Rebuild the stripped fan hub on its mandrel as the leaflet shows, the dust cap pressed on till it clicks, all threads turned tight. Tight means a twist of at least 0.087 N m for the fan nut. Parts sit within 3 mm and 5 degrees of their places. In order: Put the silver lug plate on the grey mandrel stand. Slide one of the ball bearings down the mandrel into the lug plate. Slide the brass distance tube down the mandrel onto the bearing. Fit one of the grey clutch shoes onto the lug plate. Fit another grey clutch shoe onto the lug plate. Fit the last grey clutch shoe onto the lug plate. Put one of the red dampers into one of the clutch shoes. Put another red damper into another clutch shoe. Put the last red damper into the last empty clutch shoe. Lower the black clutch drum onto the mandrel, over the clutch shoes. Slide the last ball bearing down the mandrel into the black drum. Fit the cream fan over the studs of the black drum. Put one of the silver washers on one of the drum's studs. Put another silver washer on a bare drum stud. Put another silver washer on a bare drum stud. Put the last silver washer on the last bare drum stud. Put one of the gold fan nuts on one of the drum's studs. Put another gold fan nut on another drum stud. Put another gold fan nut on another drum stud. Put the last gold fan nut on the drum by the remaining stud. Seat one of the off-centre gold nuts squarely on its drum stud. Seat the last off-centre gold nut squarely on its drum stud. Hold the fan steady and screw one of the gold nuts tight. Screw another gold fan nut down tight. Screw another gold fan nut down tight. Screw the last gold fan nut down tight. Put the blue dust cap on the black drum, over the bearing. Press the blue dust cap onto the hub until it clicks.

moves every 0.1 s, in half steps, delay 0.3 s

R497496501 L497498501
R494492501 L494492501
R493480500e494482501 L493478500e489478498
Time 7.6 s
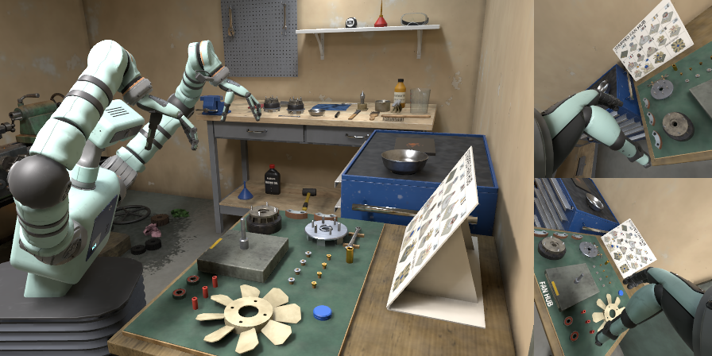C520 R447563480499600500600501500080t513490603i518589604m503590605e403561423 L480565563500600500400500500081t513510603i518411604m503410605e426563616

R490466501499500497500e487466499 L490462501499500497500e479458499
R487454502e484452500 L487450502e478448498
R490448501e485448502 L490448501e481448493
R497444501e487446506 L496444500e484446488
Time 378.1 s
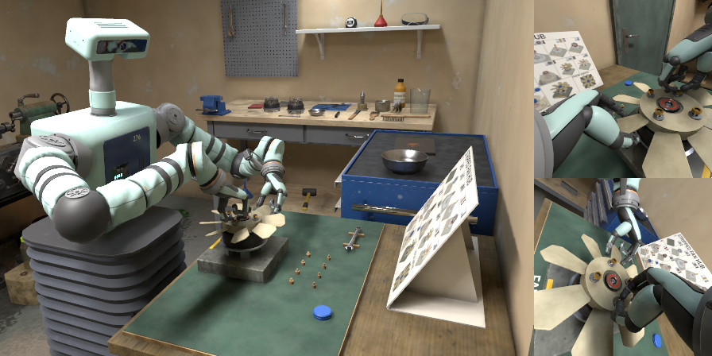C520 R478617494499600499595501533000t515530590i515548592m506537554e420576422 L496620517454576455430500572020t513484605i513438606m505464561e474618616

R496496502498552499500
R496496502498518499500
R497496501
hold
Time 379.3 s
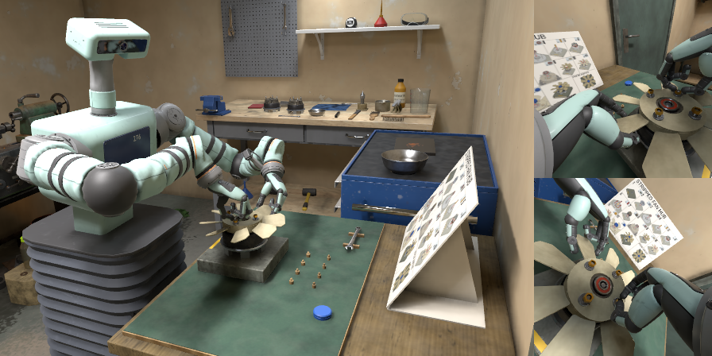C520 R478616495499600500599501485002t515529590i515548592m506538552e428570428 L496620517454576455430500572020t513484605i513438606m505464561e474618616

R499498502503394499500m500498506
R499498502502394501500m500499506
R501496503502394501500m499500505e533526530
R500498504502392501500
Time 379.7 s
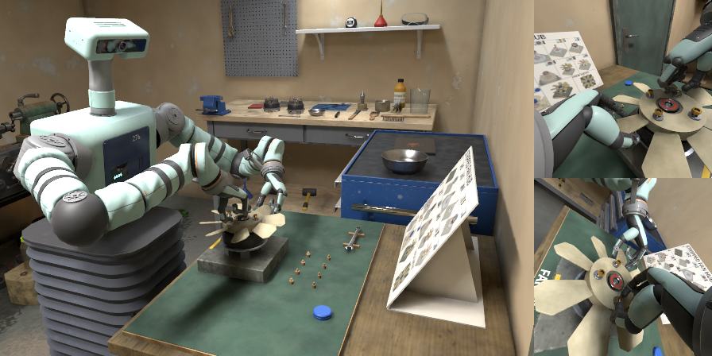C520 R478616495499600498579502561005t515527590i515552592m506537555e418578421 L496620517454576455430500572020t513484605i513438606m505464561e474617616

R498500503502400501500
R498496503502438501500m500500501
hold
hold
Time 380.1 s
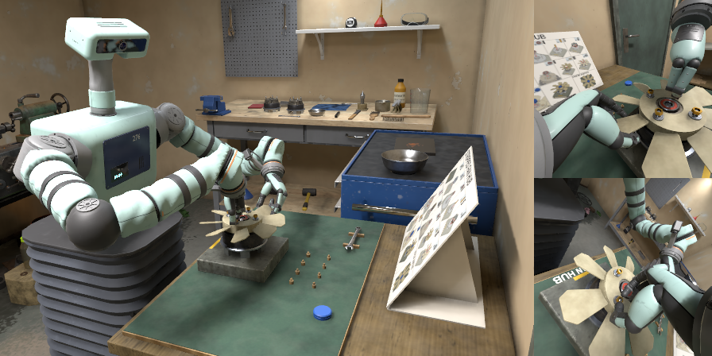C520 R478617495500600499509501600005t515527590i515553592m505536561e423583426 L496620517454576455430500572020t513484605i513438606m505464561e474617616

hold
Rt500502500i500497500
Rt500504500i501495500
Ri501495500
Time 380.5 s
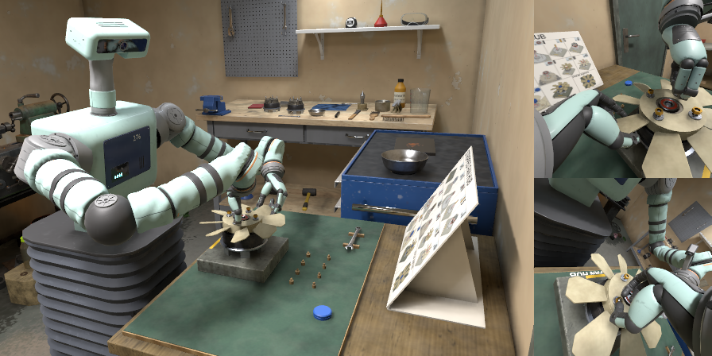C520 R478616495500600501482500598005t515527590i515553592m505536562e427583430 L496620517454576455430500572020t513484605i513438606m505464561e474617616

Rt500503500i501495499
Rt500500501
Rt500500499
Rt500502498i500496498m500500498
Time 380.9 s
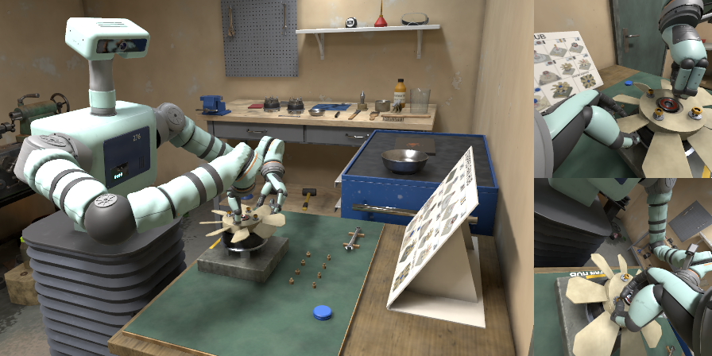C520 R478616495500600500482500598000t515530590i515549592m505536562e428583430 L496620517454576455430500572020t513484605i513438606m505464561e474617616

R498500499500504500500m500500497
R497498498500516500500t501504498i501495498
R497498498498548499500t501505498m500500497
R497498498498578499500t501506498i501494497
R498498496500590500500m500500497
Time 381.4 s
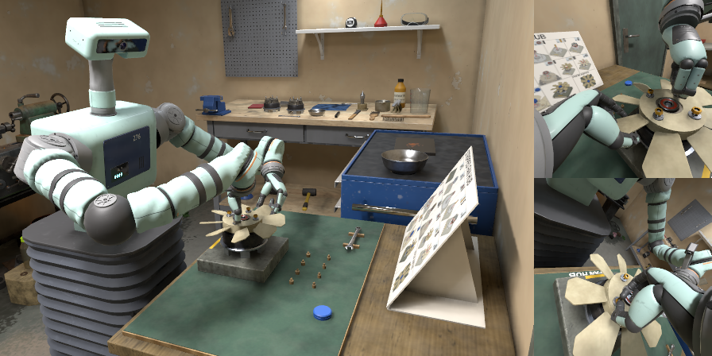C520 R478616495500600500486500599000t514529590i515548592m505536560e427583430 L496620517454576455430500572020t513484605i513438606m505464561e474617616

R497498498503592499500t501506497
R497498498501592498500m500500497e474484477
R496498500501592498500
R496498500501592498500
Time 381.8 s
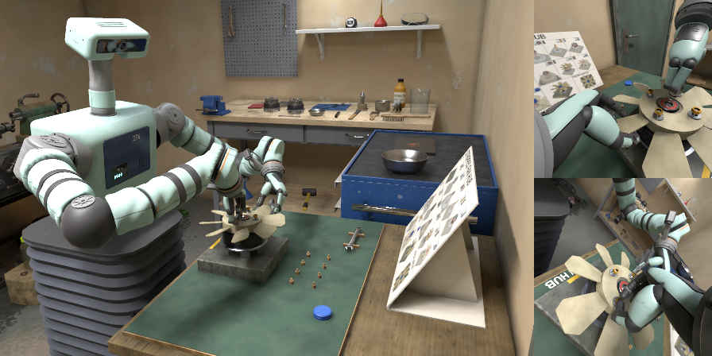C520 R479616495499600499542501591000t514530590i515548592m505536557e420581423 L496620517454576455430500572020t513484605i513438606m505464561e474617616

R496498500501592498500m500501498
R496498502501594498500
R496498502501594498500
R496498502501592498500
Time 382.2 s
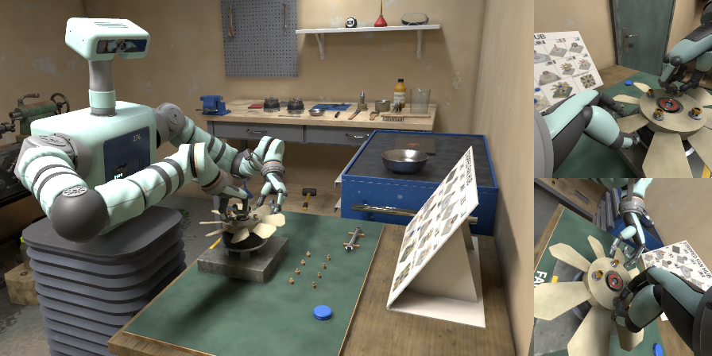C520 R478617494499600499591501542000t515530590i515548592m505536554e418576421 L496620517454576455430500572020t513484605i513438606m505464561e474617616

R496498502500586500500
R498496503498554499500
hold
R497496501
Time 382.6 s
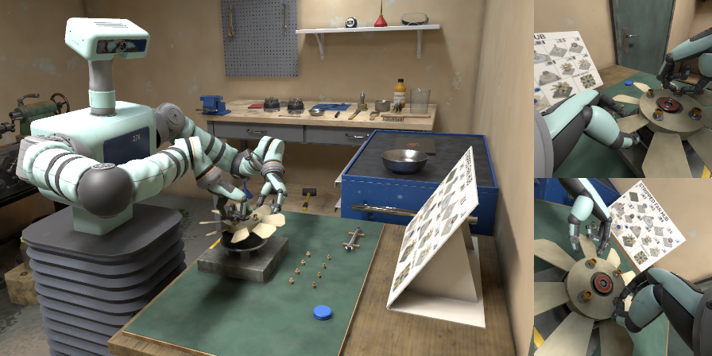C520 R478617494500600501596501472000t514530590i515548592m505537553e428568428 L496620517454576455430500572020t513484605i513438606m505464561e474617616

hold
R497496501500498500500t501505498i501495497
R499496502500486500500t500502499i500498499
R499496502500466500500t500499500i500501500
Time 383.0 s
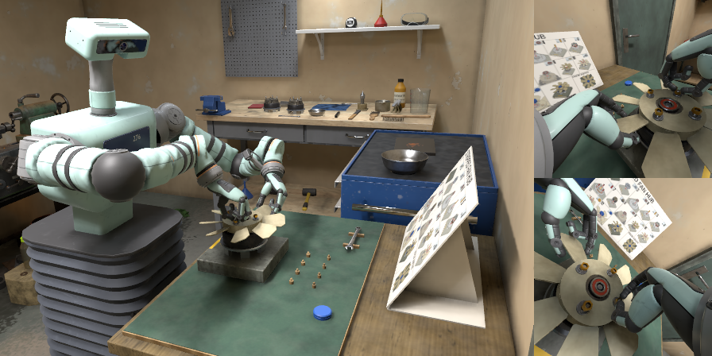C520 R478617494500600500591500458000t514530590i515548592m505537553e433563434 L496620517454576455430500572020t513484605i513438606m505464561e474617616

R497498501500434500500t500499500i500502500
R497498501500406500500t500498500i500503500
R498498499500396500500t500497500i500503500e439554453
R499498497500392500500t500498500i499503500m500500501
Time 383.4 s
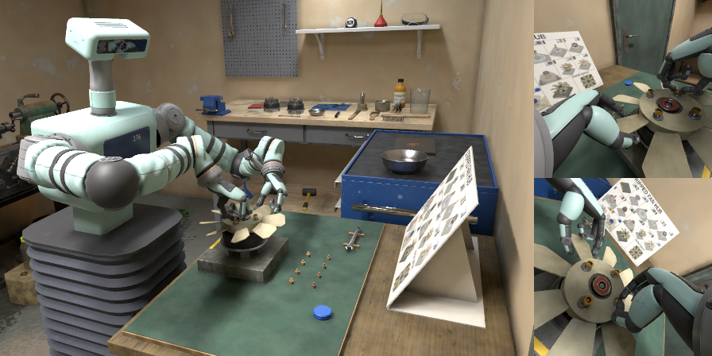C520 R478616495499600500597501477001t514529590i515548592m505537553e430566431 L496620517454576455430500572020t513484605i513438606m505464561e474617616

R498498499500392500500m500499505
R499498502503392499500i500501500m500499506
R501498503502392501500m500499506e515530514
R501496503502394501500m500500505
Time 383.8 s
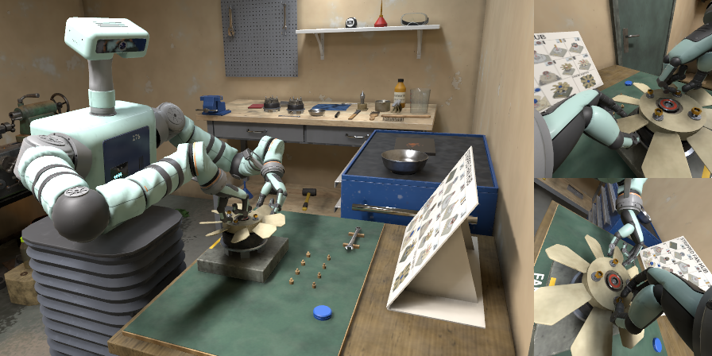C520 R478617494499600498584502554005t514527590i515552592m505537553e419576421 L496620517454576455430500572020t513484605i513438606m505464561e474617616

R498496503502392501500
R498498503502398501500
R498498503502438501500
R498496503500478500500
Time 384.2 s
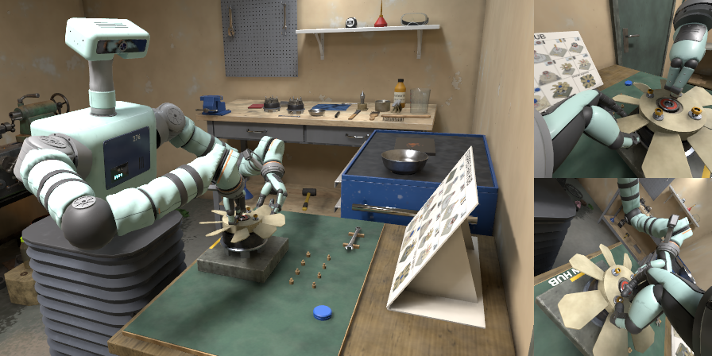C520 R478617495500600499519501598005t514526590i515552592m505536561e421581424 L496620517454576455430500572020t513484605i513438606m505464561e474618616

hold
Rm500500501
Rt500502500i500497500
Rt500504500i500495500
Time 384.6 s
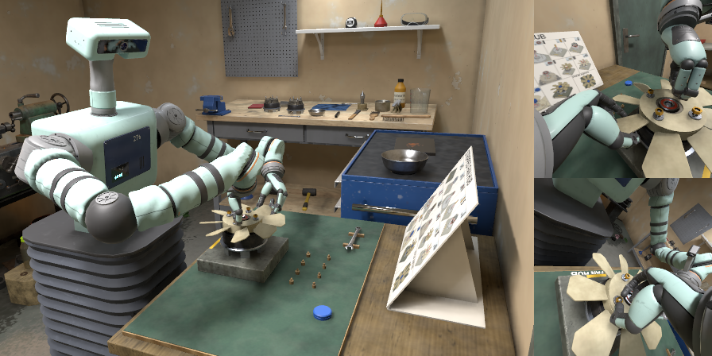C520 R479617495501600500480500598005t514526590i515552592m505536562e428582430 L496620517454576455430500572020t513484605i513438606m505464561e474617616

Ri500495500
Rt501503500i501494499
Rt500503500i500500499
Rt500499500i500498499
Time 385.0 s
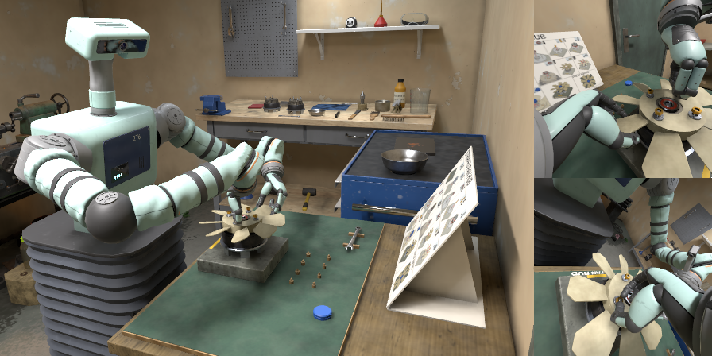C520 R479617495500600500480500598001t514529590i515549592m505536562e428582430 L496620517454576455430500572020t513484605i513438606m505464561e474617616

Rt501502498i501496497m500500499
Ri501495498m500500497
R496498500500502500500t501503498i501494497
R496498500500506500500t501504498m500500497
R497498498500516500500t501505498i501494497m500500497
R498498496500548500500t501506498
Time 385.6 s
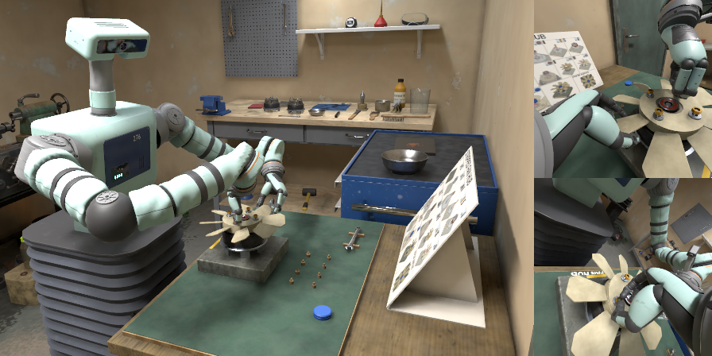C520 R479616495500600500480500598000t515529590i516548592m505536561e428582430 L496620517454576455430500572020t513484605i513438606m505464561e474617616

R497498498500578500500i501493497m500500497
R497498498500592500500
R497498498501594498500e462486470
R497498498501592498500t501506497m500500498
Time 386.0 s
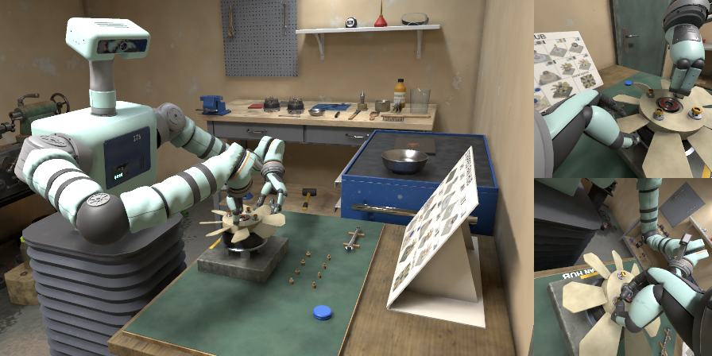C520 R479617495500600499507501600000t514529590i515548592m505536557e425582427 L496620517454576455430500572020t513484605i513438606m505464561e474617616

R497498498501592498500
R496498500501594498500
R494498501501594498500m500501498
R494498501501594498500
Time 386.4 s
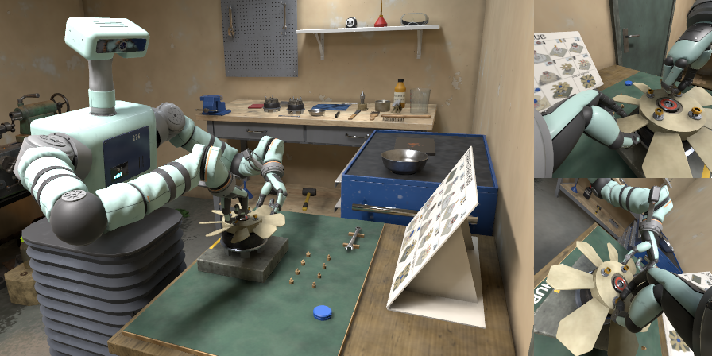C520 R479616495499600499570501571000t514529590i515547592m505536555e418577421 L496620517454576455430500572020t513484605i513438606m505464561e474617616

R496498502501594498500
R496498502501594498500
R496498502500586500500
R498496503498554499500
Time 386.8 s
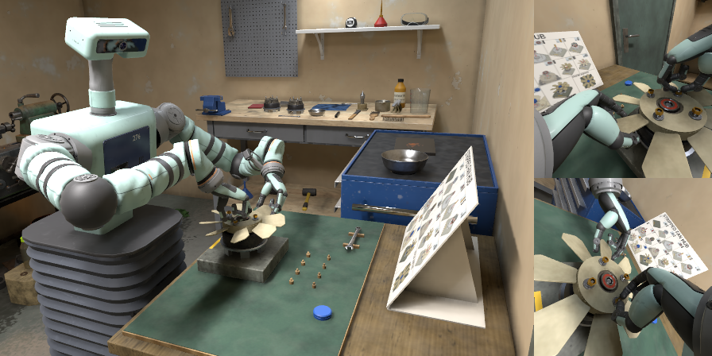C520 R478617494499600500600501507000t514529590i515547592m505537553e422571423 L496620517454576455430500572020t513484605i513438606m505464561e474617616

hold
hold
hold
R497496501500484500500t502505498i501495497
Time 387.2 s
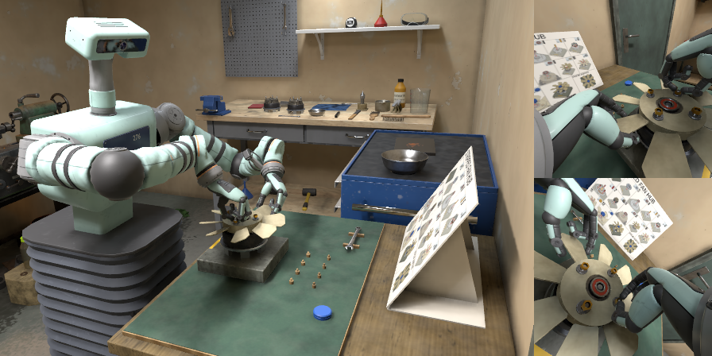C520 R478617494500600500591500458000t513529590i515547592m505537553e432562433 L496620517454576455430500572020t513484605i513438606m505464561e474617616

R497496501500464500500t500502499i500498499
R497498501500436500500t500499500i500501500
R497498501500408500500i500502500
R497498501500396500500t500497500i500502500e442554453
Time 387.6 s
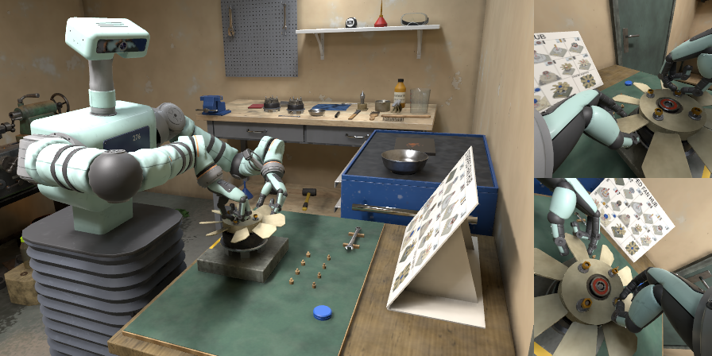C520 R478616494500600500594500466001t514529591i515547592m505537553e432563433 L496620517454576455430500572020t513484605i513438606m505464561e474617616

R498498499500394500500t500497500i500503500
R500498500500392500500
R500498500501392498500t500499500i500502500
R501498503503394499500i499502500m500499504
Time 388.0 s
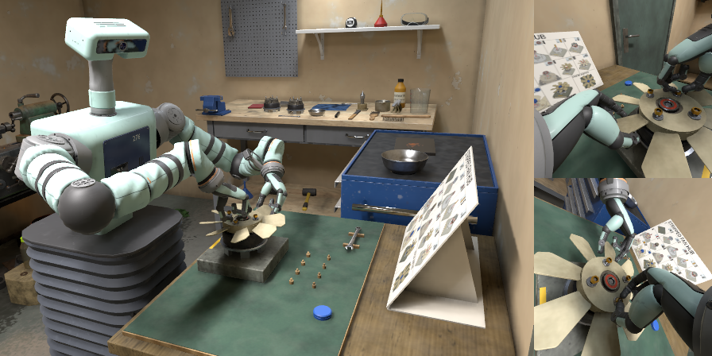C520 R478617495499600499594502534003t514528590i515550592m505537553e421573423 L496620517454576455430500572020t513484605i513438606m505464561e474617616

R500498504502394501500m500500505
R498498503501394503500t501500500m500500505e547524543
R498498503502400501500m500500505
R498498503502438501500i500499499m500500505
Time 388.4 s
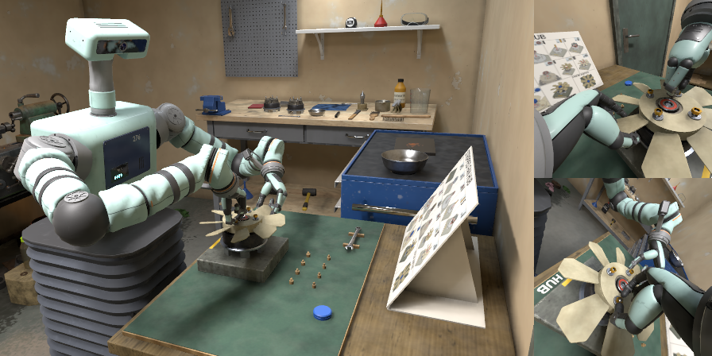C520 R478617495500600499539501592006t514526590i515552592m505537555e419578421 L496620517454576455430500572020t513484605i513438606m505464561e474618616

hold
hold
hold
hold
